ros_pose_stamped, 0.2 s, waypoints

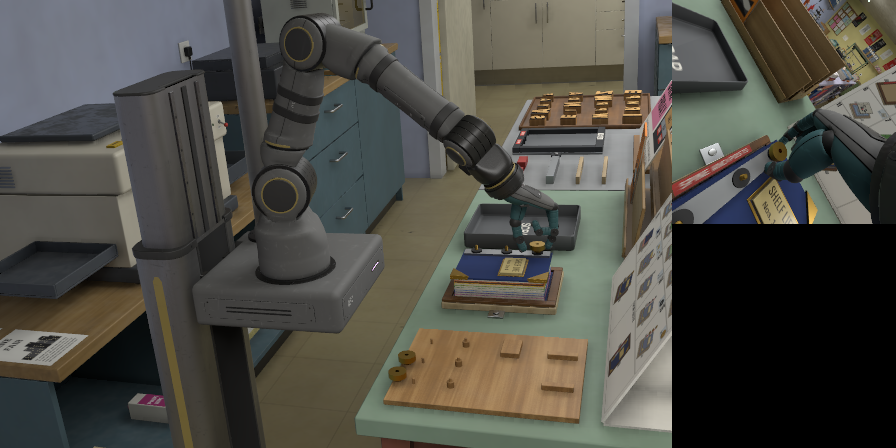R 495 -7 70, -1 0 -100, 93 38 -1, 17, tips 13 18 105, 13 60 106, 5 37 62. Base. Camera 635 -1274 588, -34 88 -34, 94 32 -10
pose: {position: {x: 0.4952, y: -0.0066, z: 0.0705}, orientation: {x: -0.559, y: -0.829, z: 0.004, w: 0.006}}
gripper: {position: 0.0173}
thumb: {thumb_x: 0.0126, thumb_y: 0.0184, thumb_z: 0.1046}
index: {index_x: 0.0131, index_y: 0.0601, index_z: 0.1055}
middle: {middle_x: 0.0054, middle_y: 0.0366, middle_z: 0.0616}
base: {forward: 0.0000, left: 0.0000, turn_left: 0.000}

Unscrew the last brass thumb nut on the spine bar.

pose: {position: {x: 0.4959, y: -0.0058, z: 0.0713}, orientation: {x: -0.707, y: -0.707, z: 0.002, w: 0.000}}
gripper: {position: 0.0167}
thumb: {thumb_x: 0.0119, thumb_y: 0.0176, thumb_z: 0.1046}
index: {index_x: 0.0131, index_y: 0.0600, index_z: 0.1055}
middle: {middle_x: 0.0054, middle_y: 0.0367, middle_z: 0.0619}
base: {forward: 0.0000, left: 0.0001, turn_left: 0.000}
